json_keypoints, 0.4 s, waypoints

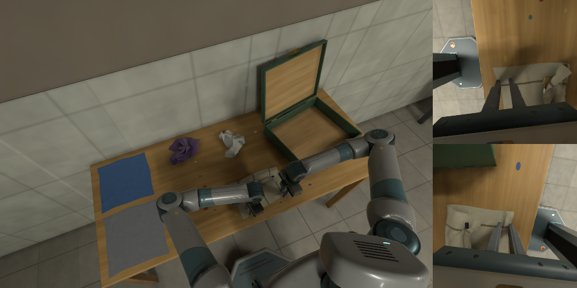R 428 -211 13, 0 0 -100, -100 0 0, 19. L 411 -4 13, 0 0 -100, 100 9 0, 23. Base. Camera 139 231 1168, 52 -16 -84, -36 -93 -4
{"right": {"points": [428.0, -211.1, 133.2, 447.4, -210.9, 13.1, 408.2, -210.9, 13.2]}, "left": {"points": [412.0, -4.7, 133.3, 432.9, -2.6, 13.2, 389.9, -6.3, 13.4]}, "base": [0.0, 0.0, 0.000]}

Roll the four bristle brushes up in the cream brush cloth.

{"right": {"points": [427.8, -211.1, 131.2, 445.0, -210.7, 11.1, 409.8, -210.7, 11.3]}, "left": {"points": [412.0, -4.5, 132.5, 429.3, -2.7, 12.4, 393.5, -5.8, 12.6]}}
